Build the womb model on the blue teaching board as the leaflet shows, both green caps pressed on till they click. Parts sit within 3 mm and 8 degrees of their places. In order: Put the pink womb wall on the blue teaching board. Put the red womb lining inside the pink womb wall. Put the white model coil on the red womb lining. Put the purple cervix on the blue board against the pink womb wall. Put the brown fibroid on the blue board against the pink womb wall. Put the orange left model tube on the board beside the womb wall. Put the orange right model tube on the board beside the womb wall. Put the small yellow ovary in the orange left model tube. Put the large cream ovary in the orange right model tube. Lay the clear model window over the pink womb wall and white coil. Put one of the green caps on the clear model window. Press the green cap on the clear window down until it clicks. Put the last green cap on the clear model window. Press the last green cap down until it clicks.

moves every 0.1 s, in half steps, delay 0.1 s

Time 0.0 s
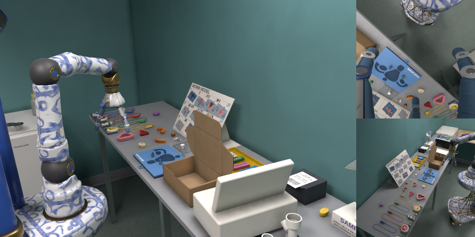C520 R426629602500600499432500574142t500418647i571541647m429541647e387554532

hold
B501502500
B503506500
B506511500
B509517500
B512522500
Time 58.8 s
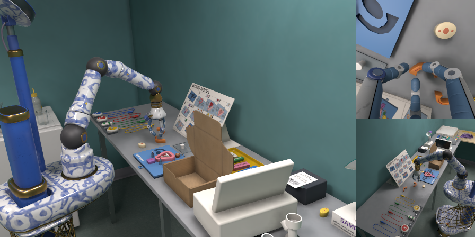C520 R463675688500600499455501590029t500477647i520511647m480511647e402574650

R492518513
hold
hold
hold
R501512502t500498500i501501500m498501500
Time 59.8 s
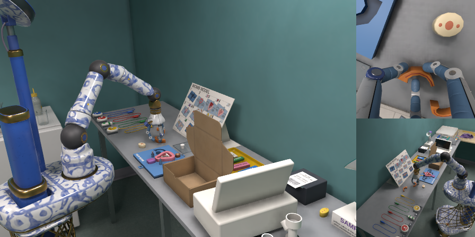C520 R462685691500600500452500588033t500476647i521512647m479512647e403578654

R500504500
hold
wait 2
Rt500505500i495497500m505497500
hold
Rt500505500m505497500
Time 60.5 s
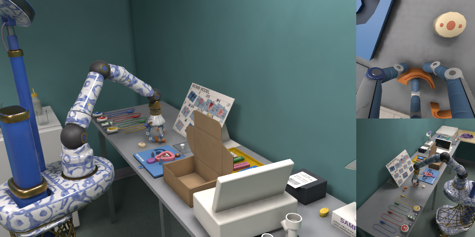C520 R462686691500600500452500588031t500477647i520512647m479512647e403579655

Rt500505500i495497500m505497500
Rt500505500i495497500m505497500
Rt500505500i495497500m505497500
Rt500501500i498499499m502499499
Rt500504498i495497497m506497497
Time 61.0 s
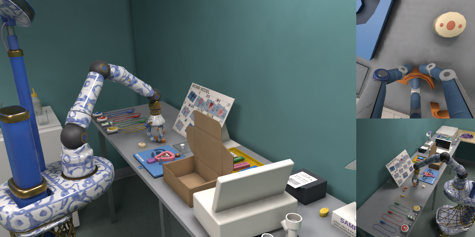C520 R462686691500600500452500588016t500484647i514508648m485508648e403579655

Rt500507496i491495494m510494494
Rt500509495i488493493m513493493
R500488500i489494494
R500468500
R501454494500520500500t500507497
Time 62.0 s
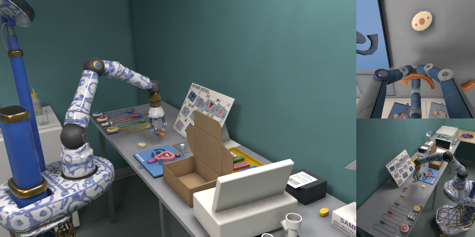C520 R463673687500600500513500599012t500486646i511504645m486509647e398575653

R508492467500594500500e483502507
R507496465500594500500e484506512
R507498465500594500500i492501497m512491493e487508512
R508500467500594500500e489508513
R508500467500592500500e491510514
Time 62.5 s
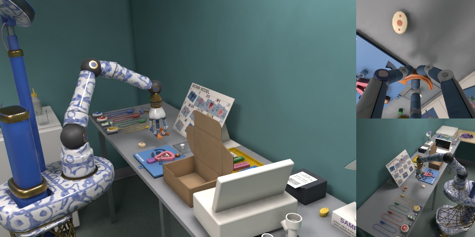C520 R465672677500600500586500551012t500486646i510505645m485508647e394576655

R507500465500592500500e491512514
R508500464500594500500e492514516
R508502464500594500500e494518519
R508504467500594500500e495520521
R507508465500594500500i493501497m513490492e498522521
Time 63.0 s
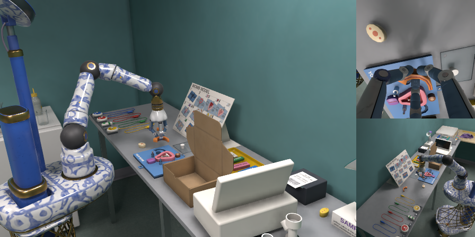C520 R467672667500600500593500464012t500486646i510506645m485508647e391579659

R506516471500580500500e503524520
R505526476500558500500e506524518
R504524485500534500500e507516512
Rt499506497i494502498e505508506
Rt499503499i498502500m510492495
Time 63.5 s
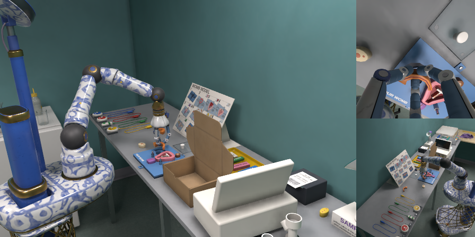C520 R468677661500600500560500420012t500486646i510506645m485508647e392585664

Rt499503499
hold
R500500500494492502500t499504498m512492493
R499500506488476507500
R500508507486474508500
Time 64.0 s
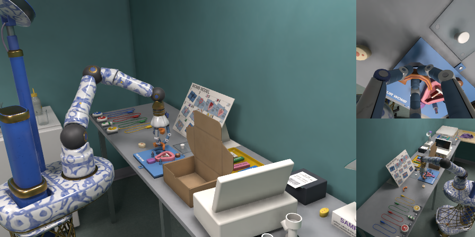C520 R468677661499600497564498423012t500486646i510506646m485508647e392585664

R500520503492486503500m510492494
R500520500
R499510498
hold
hold
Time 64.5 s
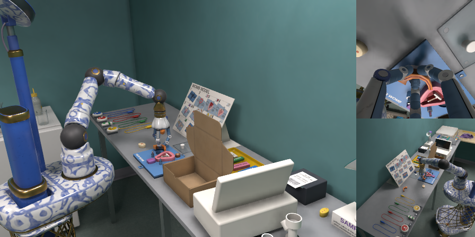C520 R468681662497600492571496430012t500486646i510506646m485508647e394588666

hold
R500502500502502499500
R500506500503504498500
R500510500
R501512502
R500510500
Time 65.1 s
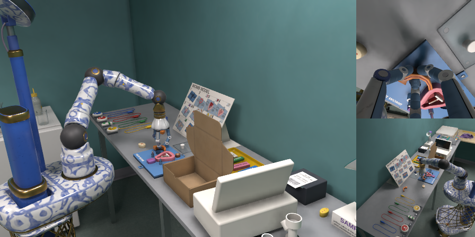C520 R468682662498600493570497428012t500486646i510506646m485508647e394588666

R500504500
R500502500
hold
hold
hold
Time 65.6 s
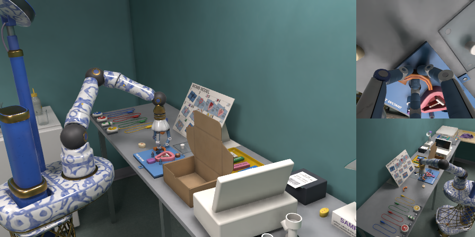C520 R468684662498600493570497428012t500486646i510506646m485508647e394589667

Rt500502499i498501499m506496497
Rt500499500i499500500m501500500
Ri501501500m499500500
Rt500498500i502501500m499500500
Rt500498500i503502500m499501499
Rt500497500i503502500m498501499
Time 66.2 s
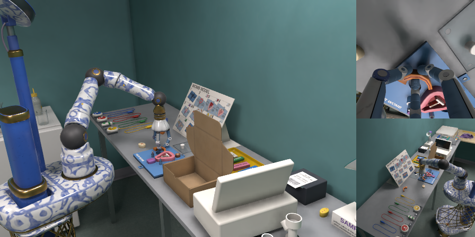C520 R468684662498600493570497428016t500484646i512506646m483509648e394589667

Rt500492500i508505500m494504499
Ri508505501m496503500
Rt500495501
hold
R500488500
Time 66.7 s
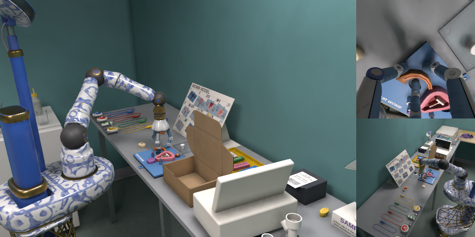C520 R468683662498600493570497428031t500476646i520511646m479512647e394589667

R499470498t500499500
R499458513
R500456537
R499468563503500500500e489508508
R497484584504500499500
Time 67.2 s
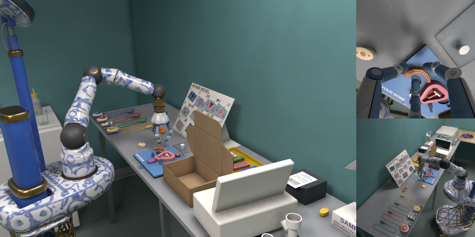C520 R468674668498600494570497428033t500475647i521512647m479512647e392586665

R497496594
R498500596504500499500
R498500596
R496500597504502499500
R498502598504502499500e514538519
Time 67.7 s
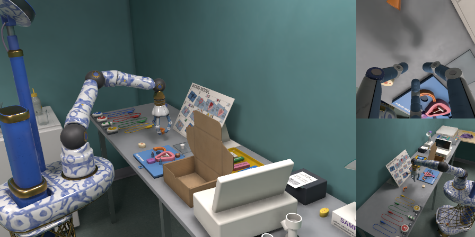C520 R467673694499600496569498428033t500475647i521512647m479512647e392593670

R499500597506500498500e519540519
R497502591e523538515
R499508583504500499500e528538512
R500516564e527536510
R502524540
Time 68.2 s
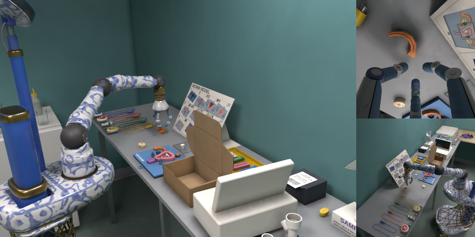C520 R467675718500600499569499428033t500475647i521512647m479512647e398604675

R500520520
R500510507
hold
hold
R500512500
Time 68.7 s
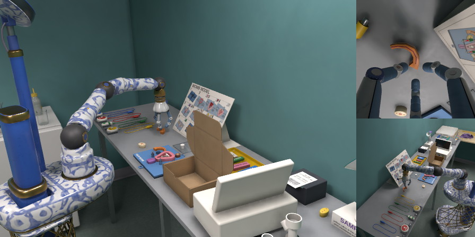C520 R467678722500600499569500428033t500475647i521512647m479512647e401609676

R498526501
R500532500
R500528500
R500520500
R500512500
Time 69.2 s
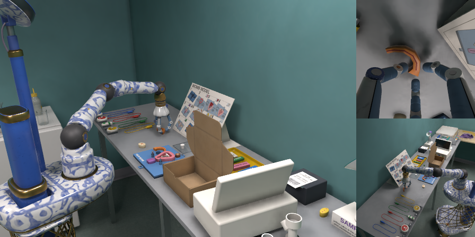C520 R467685723500600499569500428033t500475647i521512647m479512647e401611677

hold
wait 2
Rt500505500i496498500m505497500
hold
Rt500505500i496498500m505497500
Rt500505500i496497500m505497500
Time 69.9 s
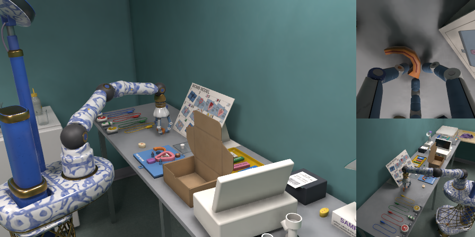C520 R467686723500600500569500428026t500479647i519511647m482510647e401612677

Rt500505500i496497500m505497500
Rt500505500i496497500m505497500
Rt500501500i498499499m502499499
Rt500504498i494497497m506497497
Rt500507496i490495494m510494494
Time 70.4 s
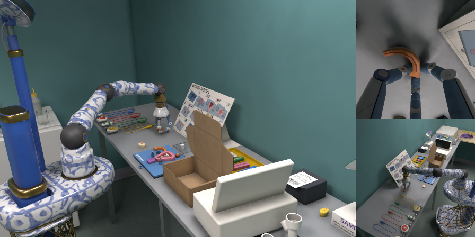C520 R467686723500600500569500428018t500483647i516509647m486508648e401612677

Rt500509496i488494494m511493494
R499488498
R500466497
R504444485
R507434462502502499500e485460489
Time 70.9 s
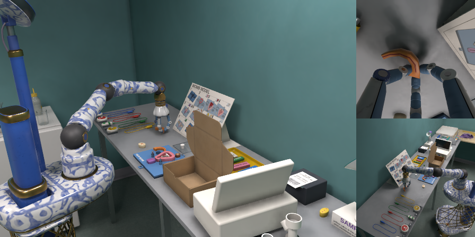C520 R467683722500600500569500428014t500485646i514508646m488508646e401610676

R512446435500508500500
R517472411500512500500
R519490397500512500500
R518498393498514501500
R520500391498514501500e495472484
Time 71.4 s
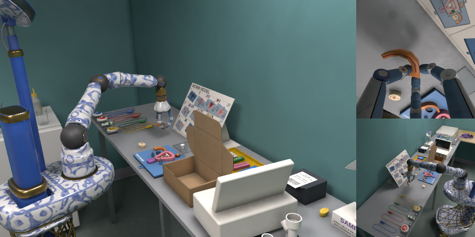C520 R470672703500600501564501423014t500485646i514508646m488508646e396597672

R522500392497514500500
R521500393497514500500
R520500391497514500500
R520498391498514501500
R519498394498514501500t500507496i489496495m508493495e521484482
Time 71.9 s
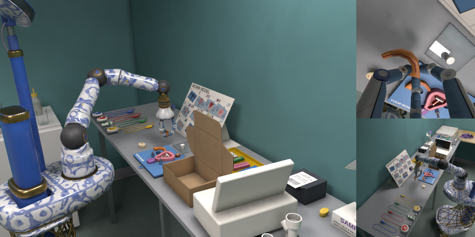C520 R475672673500600500553500415014t500485646i514508646m488508646e396589666

R521500393499514498500e524488485
R521500393499514498500e529488482
R519500394498514501500
R519500394498514501500
R519498394499514498500
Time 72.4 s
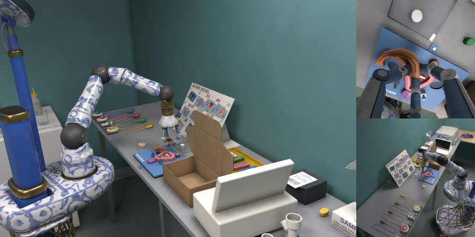C520 R480672644500600501541501409014t500485646i514508646m488507646e404585660

R519498394499514498500
R517502401498512501500e547502476
R517506411498508501500e546508479
R514516431497506500500
R508526457
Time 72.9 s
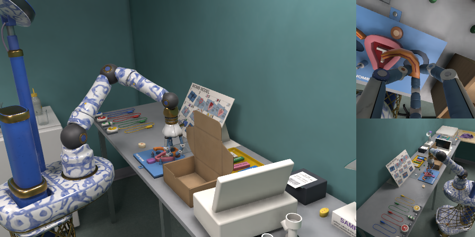C520 R485672616500600501530501405014t500485646i514508646m488507646e417583652

R505526479
hold
hold
hold
hold
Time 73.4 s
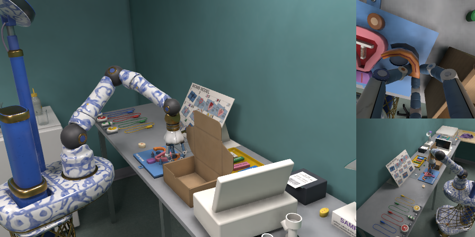C520 R486677610500600500529500404014t500485646i514508646m488507646e421585650

R498500501502516499500
R497502502502532496500
R498514501500524497500
R499524498
R500518500
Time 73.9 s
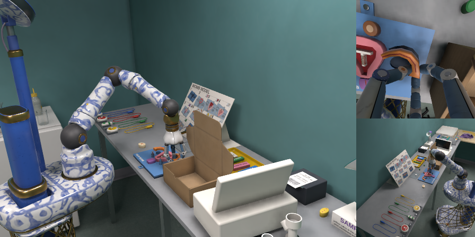C520 R485678610502600500514500401014t500485646i514508646m488507646e421586651

hold
hold
hold
R499504498
R499508498
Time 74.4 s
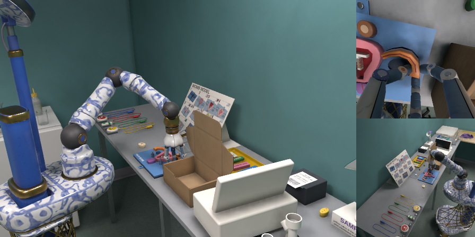C520 R485681610501600500514500401014t500485646i514508646m488507646e422587652

R500510500
R500512500
R500510500
R500506500
hold
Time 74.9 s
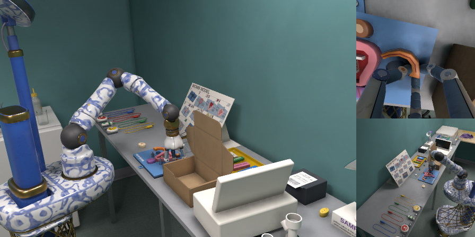C520 R485683610501600500514500401014t500485646i514508646m488507646e423588652

Ri490495495m508492495
hold
hold
Rt500504499i495498498m504496498
Rt500501500i500501500m500501500
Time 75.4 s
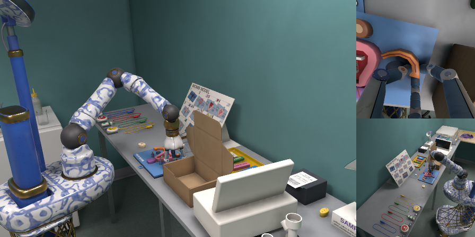C520 R485684610501600500514500401014t500484646i514508646m487506646e423588652

Rt500499500i501501500m499501500
Rt500499500i501501500m499501500
Rt500498500i501501500m498501500
Rt500497500i502501500m498502500
Rt500495500i504502500m493504500
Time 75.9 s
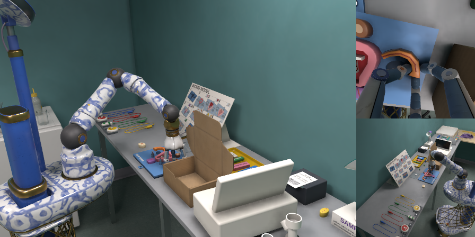C520 R485684610501600500514500401019t500482647i516509646m486508647e423588652

Rm494503500
Rt500497500i503502500
Rm498501500
R500492500t500499500
R498478501
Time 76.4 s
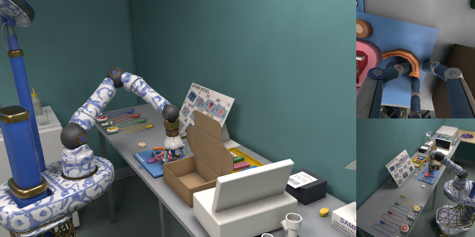C520 R485683610501600500514500401030t500477646i520511646m480511646e423588652

R494458505501492502500e483486500
R487436509500480503500
R484424509498458501500
R481420501498428501500
R482418493498410501500
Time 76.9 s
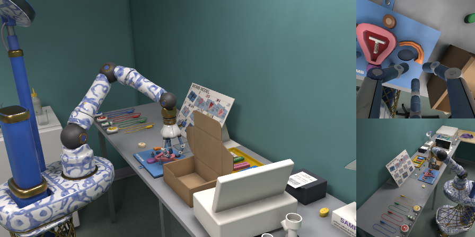C520 R482668612501600500538500407031t500477647i520512646m479511646e416581650

R485418489498402501500e459440444
R483420487500400503500e458446439
R482420489500400503500e458450432
R483420487500400500500e457454427
R485422489500400500500
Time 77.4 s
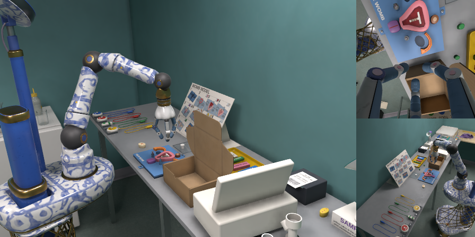C520 R477646609500600500597500476031t500477647i520512646m479511646e403565634

R485424489498400501500
R486426488498400501500
R486430488498398501500
R486436491498398501500
R487444492500402500500
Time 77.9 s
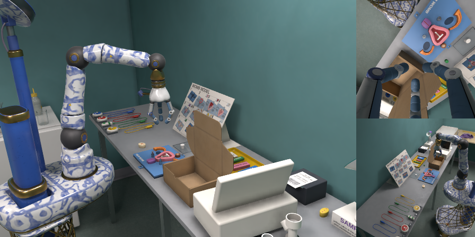C520 R473625606500600500574500567031t500477647i520512646m479511646e393556612

R488454494500406500500
R491470494498430501500
R496488498500468503500
hold
hold
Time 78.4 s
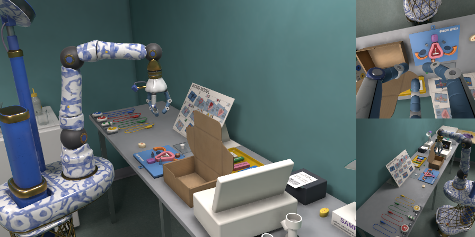C520 R471617605500600500523500597031t500477647i520512646m479511646e390554603

hold
B500499500
B499496500
R500500500 B499493500
B498489500
B497485500
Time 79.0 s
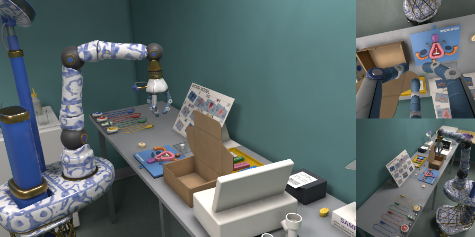C520 R472617603500600500523500597031t500477647i520512646m479511646e391554602

B496480500
B496477500
B495474501
B494471501
B494467500
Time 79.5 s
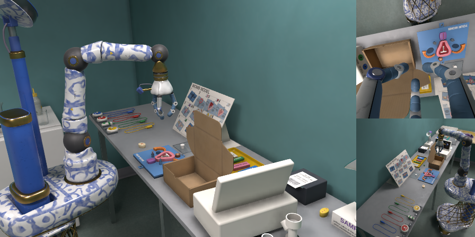C520 R478617594500600500523500597031t500477647i520512646m479511646e397554592

B493464500
B493461501
B492459501
B492457500
B491455500
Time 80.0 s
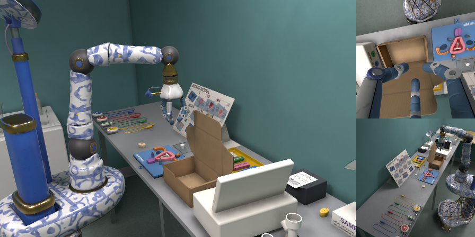C520 R489617576500600500523500597031t500477647i520512646m479511646e408554575

B491453500
B491451501
B491450501
B490449501
B490449500
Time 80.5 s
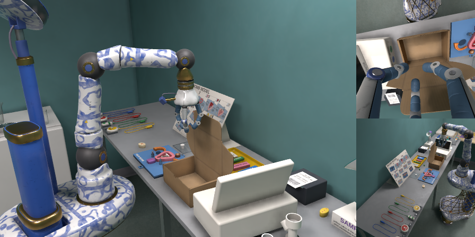C520 R503617553500600500523500597031t500477647i520512646m479511646e422554552

B490448500
B490448500
B490448501
B491449501
B491450501
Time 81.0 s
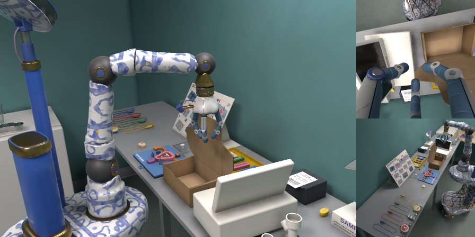C520 R518617528500600500523500597031t500477647i520512646m479511646e437554527

B491452500
B491453500
B491454500
B491456501
B492459501
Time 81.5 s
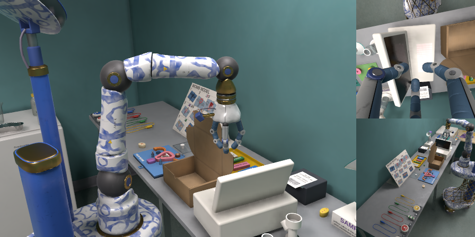C520 R532617506500600500522500597031t500477647i520512646m479511646e451554504

B493462500
B494464500
B494467501
B494470501
B495474500
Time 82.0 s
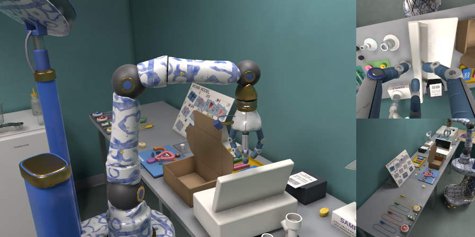C520 R544617488500600500522500597031t500477647i520512646m479511646e462554486

B496477500
B496481500
B497484500
B498488500
B498492500
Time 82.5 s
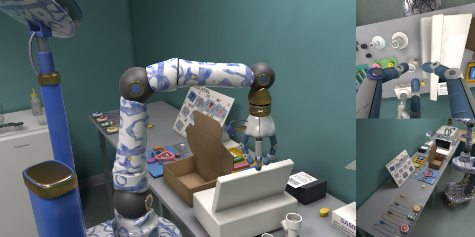C520 R550617477500600500522500598031t500477647i520512646m479511646e469554476

hold
hold
hold
hold
hold
